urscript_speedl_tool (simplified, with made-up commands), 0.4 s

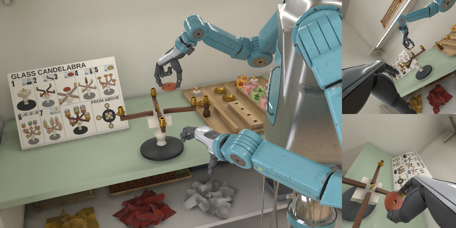R -48 534 1345, 1 100 0, -95 1 30, 32, tips 16 15 125, 15 79 125, 6 44 65. L 30 590 949, -31 84 44, 49 54 -68, 96, tips 15 12 123, 21 -106 124, 4 -106 125. Base. Camera 763, -3 44 90, 100 8 0

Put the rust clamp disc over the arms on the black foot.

right: speedl(in_tool([0.167, 0.043, 0.038, 0.00, -0.01, -0.11]), a=5)
right: rq_move(210)
right: set_thumb([0.000, 0.000, 0.000])
right: set_index([0.000, 0.000, 0.000])
right: set_middle([0.000, 0.000, 0.000])
left: speedl(in_tool([0.000, 0.000, 0.000, 0.00, 0.00, 0.00]), a=5)
left: rq_move(0)
left: set_thumb([0.000, 0.000, 0.000])
left: set_index([0.000, 0.000, 0.000])
left: set_middle([0.000, 0.000, 0.000])
set_base([0.000, 0.000, 0.000])
